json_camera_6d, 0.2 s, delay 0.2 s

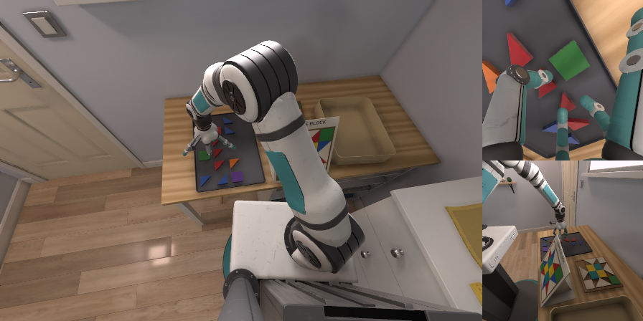R -146 -70 896, 0 46 89, -15 -88 45, 59, tips 0 -38 146, 113 -36 129, 22 30 147, -22 30 147, -110 -35 132. Base. Camera 818, 0 -46 -89
{"arm": {"position": [-0.146, -0.070, 0.896], "rotation": [-0.989, 0.132, -0.064, -0.146, -0.879, 0.454], "gripper": 0.059, "thumb": [0.000, -0.038, 0.146], "index": [0.113, -0.036, 0.129], "middle": [0.022, 0.030, 0.147], "ring": [-0.022, 0.030, 0.147], "little": [-0.110, -0.035, 0.132]}, "base": [0.000, 0.000, 0.000]}

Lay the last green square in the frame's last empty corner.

{"arm": {"position": [-0.176, -0.039, 0.895], "rotation": [-0.988, 0.136, -0.074, -0.155, -0.878, 0.453], "gripper": 0.059, "thumb": [0.000, -0.038, 0.146], "index": [0.112, -0.036, 0.130], "middle": [0.022, 0.030, 0.147], "ring": [-0.022, 0.031, 0.147], "little": [-0.113, -0.036, 0.128]}, "base": [0.000, 0.000, 0.000]}
